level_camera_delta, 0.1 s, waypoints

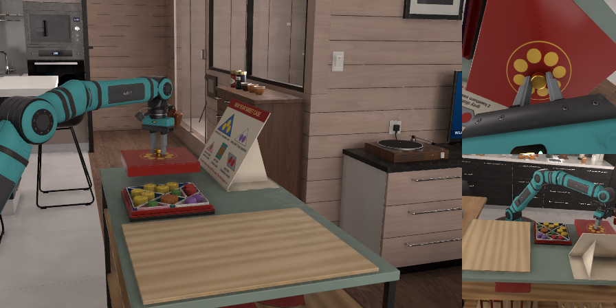R -256 403 1782, 0 100 -1, -89 0 45, 29. Camera 512, 0 23 97, 100 -1 0

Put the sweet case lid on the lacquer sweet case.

R521474397501501500490
